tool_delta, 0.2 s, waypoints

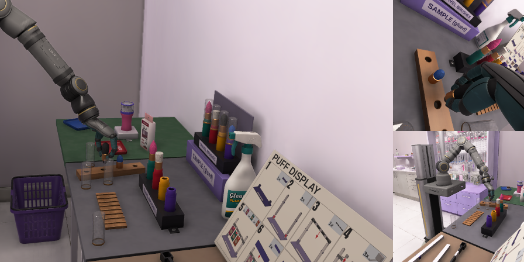R -230 552 1344, 0 100 0, 92 0 -39, 15, tips 13 26 104, 18 52 105, 4 54 105. Base. Camera 623, 3 32 95, 100 -9 0

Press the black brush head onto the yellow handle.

R472571415500500491485t501510498i500492498m500496499 B500499500
